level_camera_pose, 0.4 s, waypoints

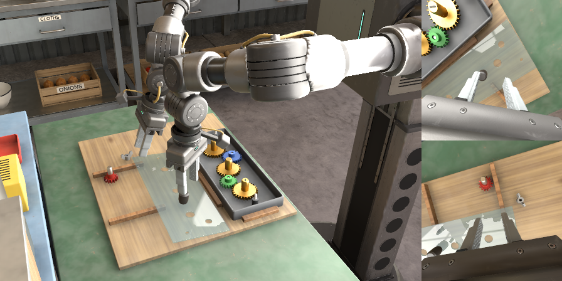R -190 697 1007, -31 94 -13, -37 0 93, 37. L -53 680 837, 0 100 -1, -45 -1 -89, 46. Base. Camera 791, 0 56 83, 100 0 0
R453674502469594487463500593037 L487670459500600499455499411046 B500500500

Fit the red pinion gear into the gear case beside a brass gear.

R432676493461591483460500592037
